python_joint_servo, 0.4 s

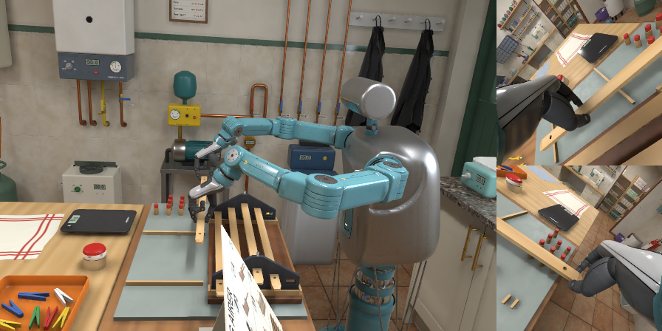R joints 102 23 -84 71 70 -63 47, 682 -89 975, -2 16 -99, 99 13 0, 7, tips 15 31 124, 15 62 125, 7 44 64. L joints 106 49 -89 94 63 -72 56, 630 277 974, 0 0 -100, -99 -14 0, 7, tips 15 -32 124, 16 -63 125, 6 -45 63. Torso joints 231. Base. Camera 448 1392 1516, 4 -95 -31, -100 -6 6
right.servo_j([1.785, 0.408, -1.472, 1.241, 1.224, -1.099, 0.815])
right.gripper.move(0.007)
right.move_thumb(0.015, 0.031, 0.124)
right.move_index(0.015, 0.062, 0.125)
right.move_middle(0.007, 0.044, 0.064)
left.servo_j([1.853, 0.864, -1.560, 1.641, 1.102, -1.262, 0.983])
left.gripper.move(0.007)
left.move_thumb(0.015, -0.032, 0.124)
left.move_index(0.016, -0.063, 0.125)
left.move_middle(0.006, -0.045, 0.063)
torso.move(0.231)
base.move(0.000, 0.000, 0.000)

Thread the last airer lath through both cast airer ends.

right.servo_j([1.715, 0.619, -1.349, 1.178, 1.418, -1.042, 0.512])
right.gripper.move(0.000)
right.move_thumb(0.016, 0.043, 0.121)
right.move_index(0.017, 0.049, 0.121)
right.move_middle(0.007, 0.045, 0.063)
left.servo_j([1.850, 0.594, -1.545, 1.553, 1.063, -1.357, 1.144])
left.gripper.move(0.000)
left.move_thumb(0.016, -0.047, 0.119)
left.move_index(0.017, -0.048, 0.120)
